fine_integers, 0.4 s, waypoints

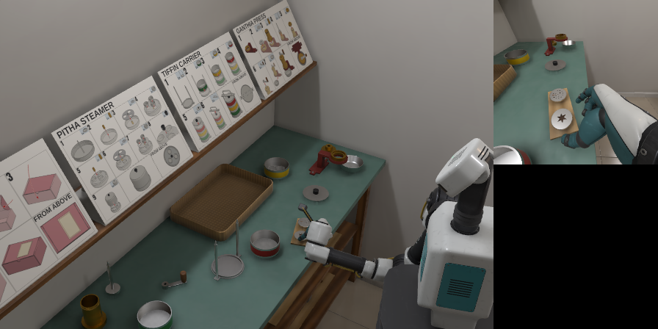R 436 -420 58, 51 -31 -80, -54 -84 -1, 49, tips 15 3 124, 16 90 125, 6 44 74, -10 40 66, -21 39 60. Base. Camera 242 1161 1457, 22 -79 -57, -96 -26 0
43551,-42032,5761,27217,-7964,9071,4871,1520,332,12425,1554,9022,12516,591,4382,7439,-987,3999,6617,-2141,3920,5967,0,0,0

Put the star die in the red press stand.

44365,-41959,5761,26711,-8949,8642,4832,1518,340,12426,1558,9037,12516,592,4388,7478,-989,4001,6623,-2123,3919,5975,-3,-20,0
